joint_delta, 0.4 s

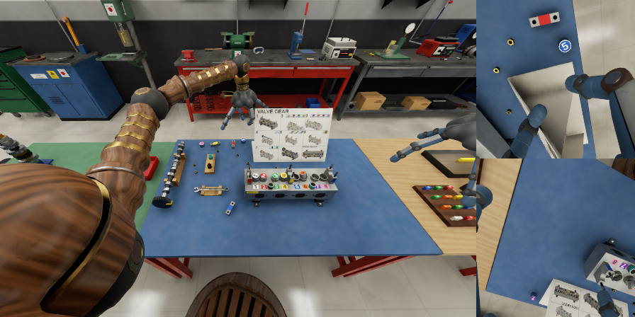R joints 69 101 -80 98 103 -98 -59, 652 -456 303, 0 0 -100, 0 100 0, 195, tips 0 -110 179, 146 0 157, 0 109 179, -146 0 157. L joints 36 91 -84 68 92 -89 -97, 861 257 196, 6 -10 -99, 63 78 -4, 42, tips 0 31 179, 146 0 157, 0 -31 178, -145 0 158. Torso joints 268. Base. Head 20 46. Camera 113 27 693, 65 24 -72, 35 -94 0

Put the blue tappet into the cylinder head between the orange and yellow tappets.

R500501501499502499500500t500500500i500500500r500500500 L491445465441467568323499t500500500i500500500m499500500r500500500 T498 B500500500
